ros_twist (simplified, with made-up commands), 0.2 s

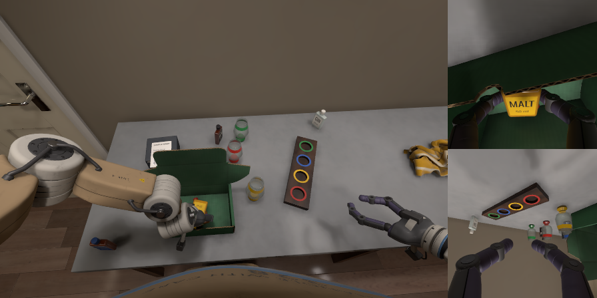R 269 -383 1051, 74 34 -58, -42 91 0, 26, tips 0 -22 146, 0 21 147. L 322 66 898, 36 -10 -93, 26 97 0, 44, tips 0 30 146, 0 -31 146. Base. Head -4 54. Camera 86 -8 1586, 59 -4 -81, -7 -100 0

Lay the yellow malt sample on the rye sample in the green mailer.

right_twist: {linear: {x: 0.000, y: 0.000, z: 0.000}, angular: {x: 0.00, y: 0.00, z: 0.00}}
right_gripper: {position: 0.026}
right_thumb: {thumb_x: 0.000, thumb_y: 0.000, thumb_z: 0.000}
right_index: {index_x: 0.000, index_y: 0.000, index_z: 0.000}
left_twist: {linear: {x: 0.000, y: 0.000, z: 0.000}, angular: {x: 0.00, y: 0.00, z: 0.00}}
left_gripper: {position: 0.030}
left_thumb: {thumb_x: 0.000, thumb_y: 0.052, thumb_z: 0.012}
left_index: {index_x: 0.000, index_y: -0.079, index_z: 0.021}
cmd_vel: {linear: {x: 0.000, y: 0.000}, angular: {z: 0.00}}
head: {pan: 0.00, tilt: 0.00}
